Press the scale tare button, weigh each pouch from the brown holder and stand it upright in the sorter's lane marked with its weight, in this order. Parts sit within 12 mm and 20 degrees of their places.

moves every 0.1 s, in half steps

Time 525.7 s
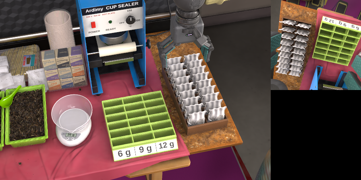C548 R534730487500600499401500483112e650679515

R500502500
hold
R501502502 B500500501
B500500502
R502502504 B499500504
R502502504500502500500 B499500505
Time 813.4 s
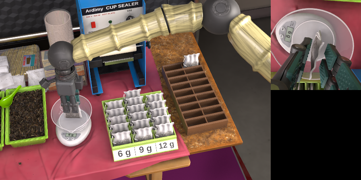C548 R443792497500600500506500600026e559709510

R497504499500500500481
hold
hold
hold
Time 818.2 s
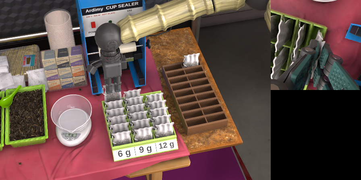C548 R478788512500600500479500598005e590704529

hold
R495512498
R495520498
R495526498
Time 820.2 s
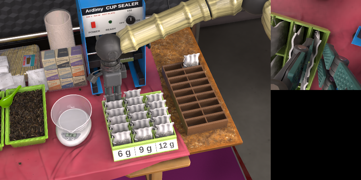C548 R478797512500600500479500598020e589708530

R504446498
R513446498
R530464498
R554484500
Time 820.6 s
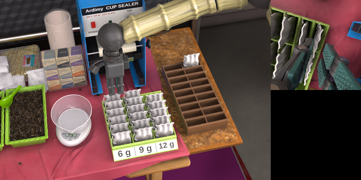C548 R481786512500600500479500598020e594703530

R576496509500498500500
R594502517
R602504524
R602504529
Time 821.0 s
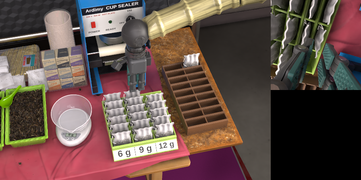C548 R501786515499600501478499597020e613702537

R601504532
R597504532e632530530
R584504534e620536524
R570504536
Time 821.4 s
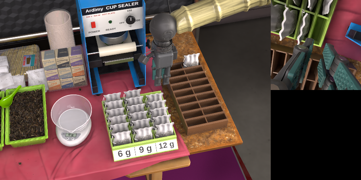C548 R521786521499600500478499597020e634706542

R560502552
R559502569
R559504585499498498500
R559504589
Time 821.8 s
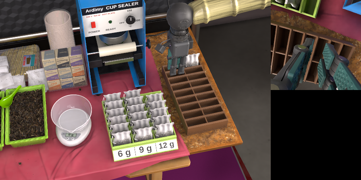C548 R535785535499600500477500597020e651712544

R556504588
R553502587
R547508579
R539516563
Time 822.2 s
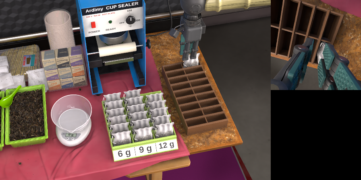C548 R547786553499600499477500597020e664719545

R522522538
R509522518
R501514506
hold
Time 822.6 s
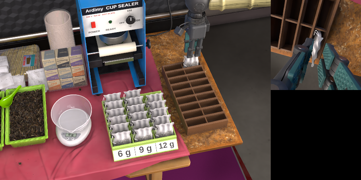C548 R550790559499600500476500597020e667722545

hold
R497516504
R498530505
R499542503
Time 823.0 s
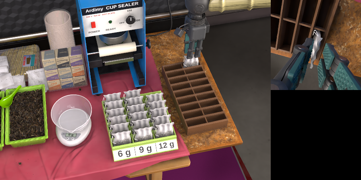C548 R551792559499600500477500597020e667723545

R498542501
R497534499500498500500
R496522500
R497512499
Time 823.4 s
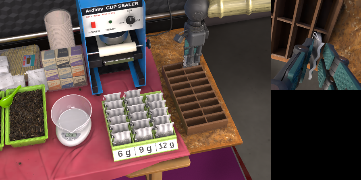C548 R551799560499600500476500597020e666724545

R498508501
hold
hold
R497502499502500499487
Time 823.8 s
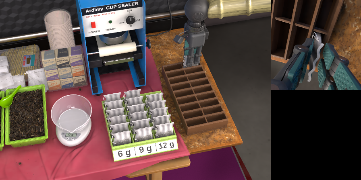C548 R551800560499600500476500597020e666724545

hold
hold
hold
R497498499
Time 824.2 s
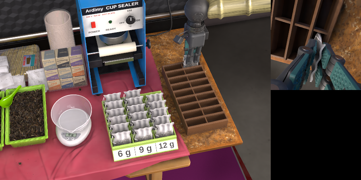C548 R551800560500600500476499597010e666724545

R497480499
R497458499e528510497
R497434499500500500497
R500420500499500498497
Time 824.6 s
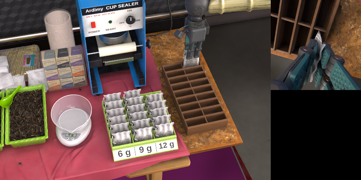C548 R551791560499600500476499597009e667723545

R497418499499500498497
R495430494
R490446480500502500500
R485462461500504500500
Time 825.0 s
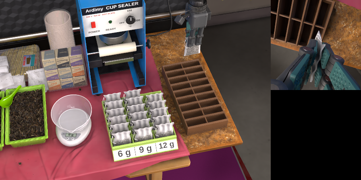C548 R550776558499600500476500597008e667718544

R473476433500504500500
R460490413500506500500
R449498405499508498500
R440502407499508498500
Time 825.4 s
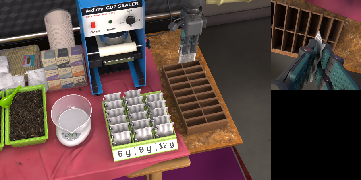C548 R543772541500600500481500598008e660712543

R429504413500508500500e453476497
R423504418500508500500
R413502430498506501500
R404502439498506501500
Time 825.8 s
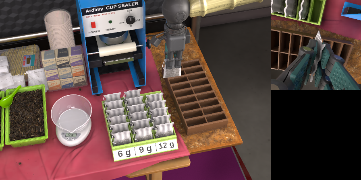C548 R527772524500600500486500599008e642703541

R398502449500508500500
R394502459501508502500
R391502466499508503500
R390504468498508501500
